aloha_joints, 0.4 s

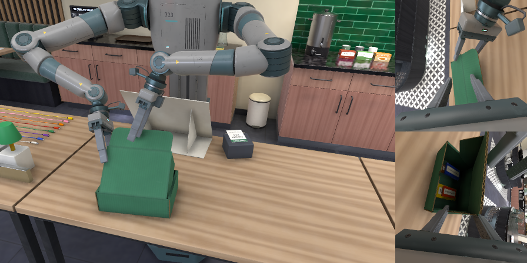R joints 65 57 -108 125 5 -46 8, 563 -200 144, 63 35 -70, 74 0 67, 75. L joints 83 16 -98 112 59 -66 10, 553 -99 254, 28 -35 -90, -96 -1 -29, 56. Torso joints 892. Base. Camera 1335 182 724, -87 -7 -48, -11 99 4
[1.445, 0.281, -1.707, 1.962, 1.030, -1.154, 0.179, 0.44, 1.138, 0.988, -1.883, 2.175, 0.093, -0.795, 0.136, 0.59, 0.892, 0.000, 0.000, 0.000]

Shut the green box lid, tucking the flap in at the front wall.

[1.378, 0.275, -1.707, 1.818, 1.218, -1.086, 0.026, 0.44, 1.144, 0.988, -1.884, 2.176, 0.100, -0.796, 0.133, 0.58, 0.892, 0.000, 0.000, 0.000]
